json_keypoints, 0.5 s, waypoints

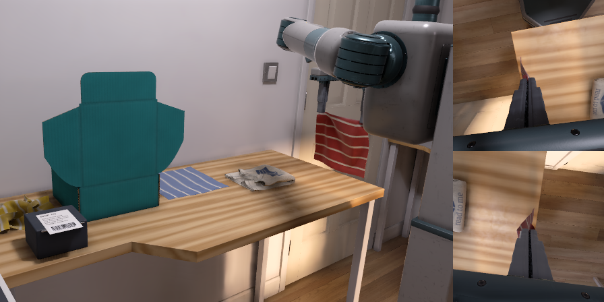R 554 -298 246, 0 0 -100, -6 -100 0, 2. L 346 -284 244, 0 1 -100, 6 100 1, 2. Base. Camera -497 1156 547, 71 -65 -27, -66 -75 6
{"right": {"points": [553.3, -298.3, 365.8, 554.2, -287.1, 245.9, 552.9, -308.7, 245.8]}, "left": {"points": [345.9, -284.5, 364.4, 346.6, -273.1, 244.5, 345.3, -294.7, 244.3]}, "base": [0.0, 0.0, 0.000]}

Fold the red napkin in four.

{"right": {"points": [553.1, -298.6, 363.4, 554.0, -288.3, 243.4, 552.8, -308.3, 243.4]}, "left": {"points": [346.3, -283.8, 362.1, 346.8, -273.7, 242.1, 345.8, -293.7, 242.1]}, "base": [0.1, 0.1, 0.000]}
